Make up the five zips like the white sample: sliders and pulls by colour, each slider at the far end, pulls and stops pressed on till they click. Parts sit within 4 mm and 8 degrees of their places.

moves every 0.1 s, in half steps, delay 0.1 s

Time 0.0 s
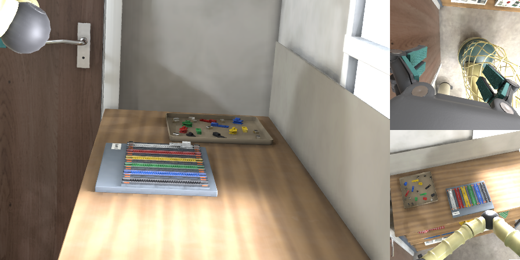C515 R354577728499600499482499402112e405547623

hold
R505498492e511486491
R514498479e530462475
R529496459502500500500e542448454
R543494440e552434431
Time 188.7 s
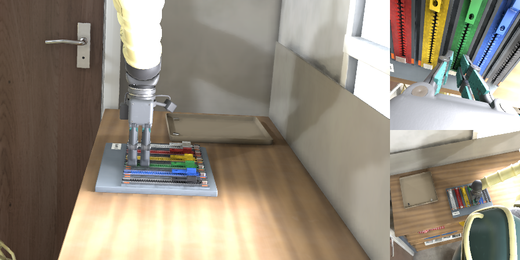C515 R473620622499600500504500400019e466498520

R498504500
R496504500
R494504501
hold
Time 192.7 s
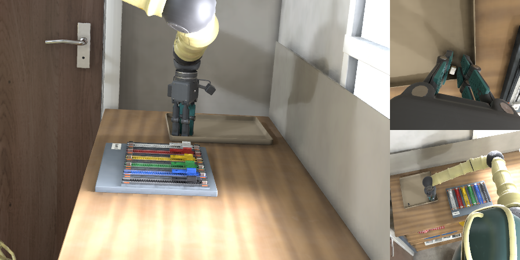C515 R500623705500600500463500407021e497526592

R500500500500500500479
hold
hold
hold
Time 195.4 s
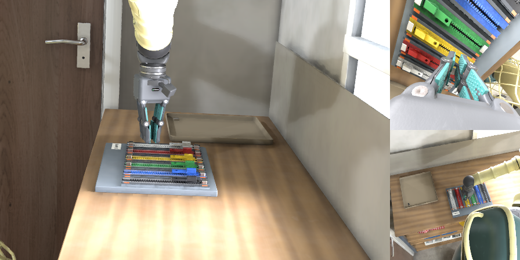C515 R476609630500600500403500475011e468499522

R461508377500540500500
R465516393500526500500
R471522414498512502500
R483526445498504502500
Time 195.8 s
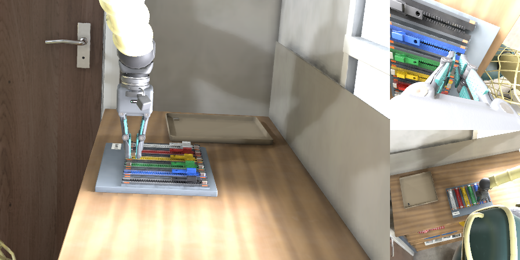C515 R469612607500600500400500496011e453488508

R492526473
R497516490
hold
hold
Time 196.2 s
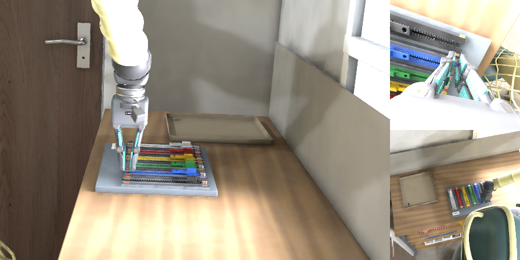C515 R468616603500600500400500496011e452488507

hold
hold
hold
R500500502
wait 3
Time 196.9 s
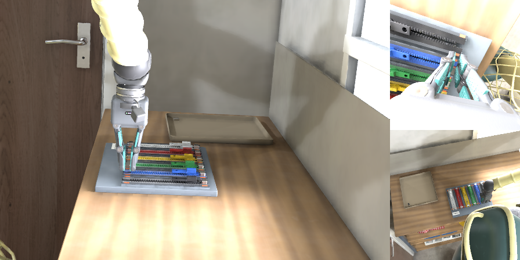C515 R468616603500600500400500496011e452488507

R500504500
R500510500
R500514502
R498514502
R498514500
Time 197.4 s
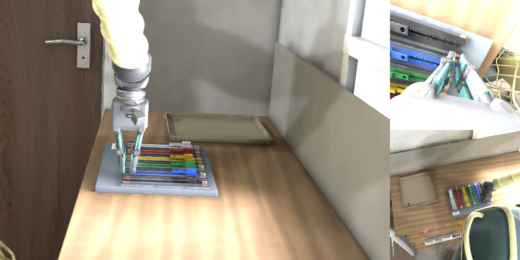C515 R468619603500600500400500496011e453489508

R498512500
R498510500
hold
R498506500
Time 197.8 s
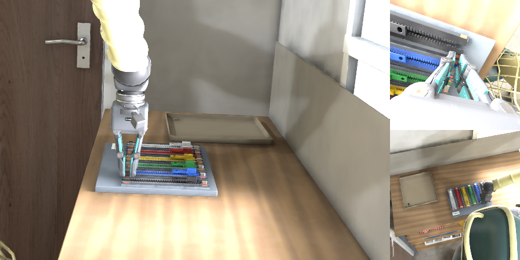C515 R468619603500600500400500496011e453489508

R498504500
R496504500
R494504501
R494504501500500500500
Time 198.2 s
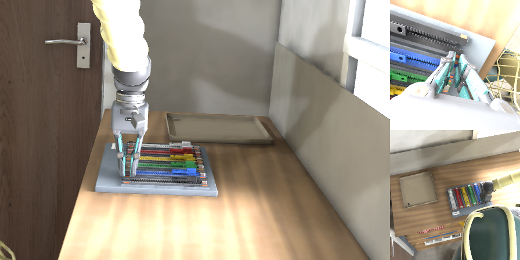C515 R468619603500600500400500496011e453489508

hold
hold
R498502500
R500500502498500502515
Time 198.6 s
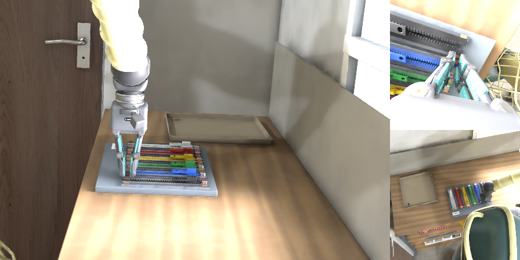C515 R468619603500600501400500496011e453489508

R500500502498500500507
hold
hold
R500496500
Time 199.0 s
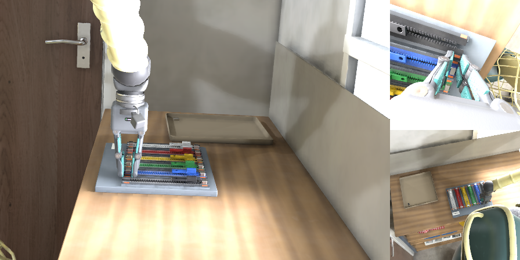C515 R468620603500600500400500496018e453489508

R500480504
R501462512500500500506
R505458536
R509464563500498500500
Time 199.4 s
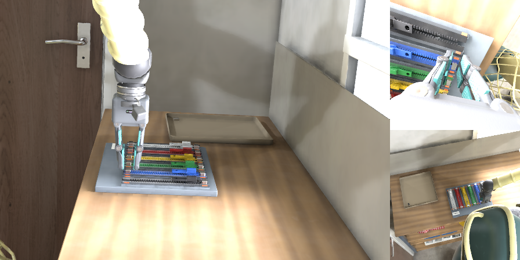C515 R469612608500600500400500496024e453488508

R518474595500496500500
R524482618500494500500e572560568
R525490630500492500500e579570584
R523498630500490502500e578572596
